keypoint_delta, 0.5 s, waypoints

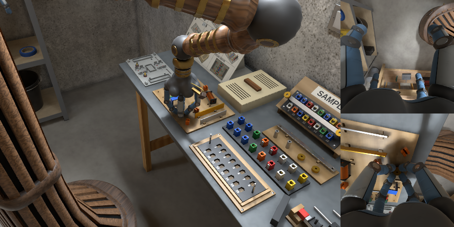R 43 759 875, 0 100 0, -99 0 12, 19, tips 0 -20 178, 19 0 179, 0 19 178, -19 0 178. L -838 511 1305, 0 100 0, 98 0 -21, 195, tips 0 110 179, 110 0 179, 0 -110 179, -110 0 179. Base. Camera 788, 0 66 75, 100 0 0

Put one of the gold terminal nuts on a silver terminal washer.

R500482500485500502515500498t500506497i491500495m500492496r508500495 L500500500 B500500500
